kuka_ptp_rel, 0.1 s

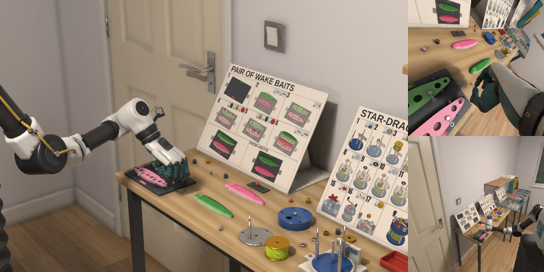R joints 18 15 73 -22 -89 86, 447 -457 39, 0 0 -100, -1 -100 0, 0, tips 18 36 106, 19 54 108, 6 44 68, -10 41 60, -21 40 55. Torso joints 443. Base. Camera -961 -1260 837, 83 41 -38, 44 -90 -2

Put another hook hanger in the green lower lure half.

PTP_REL {A1 -0.19, A2 -0.46, A3 0.76, A4 0.29, A5 1.71, A6 -3.61}
GRIP(0.2)
